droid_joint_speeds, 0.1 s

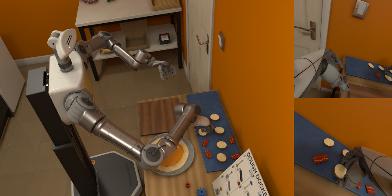R joints 46 50 -46 92 -145 73 -121, 685 -243 27, 0 -1 -100, 98 -22 1, 46, tips 13 20 134, 25 82 136, 7 82 136, -11 43 69. L joints 34 64 -58 123 14 -37 120, 612 147 134, 16 -75 -64, -98 -21 0, 17, tips 16 -27 123, 18 -74 124, 7 -47 80, -11 -43 71. Torso joints 774. Base. Camera 295 -1196 1330, 8 71 -70, 97 -22 -12

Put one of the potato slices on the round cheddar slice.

[0.00, 0.00, 0.00, -0.01, 0.00, 0.00, 0.00, 0.48, -0.010, -0.039, 0.000, 0.000, 0.040, 0.000, 0.000, 0.038, 0.001, 0.000, 0.000, 0.022, 0.00, 0.00, 0.00, -0.01, 0.01, 0.01, 0.00, 0.84, 0.000, 0.000, 0.000, 0.000, 0.000, 0.000, 0.000, 0.000, 0.000, 0.000, 0.000, 0.000, 0.000, 0.000, 0.000, 0.00]
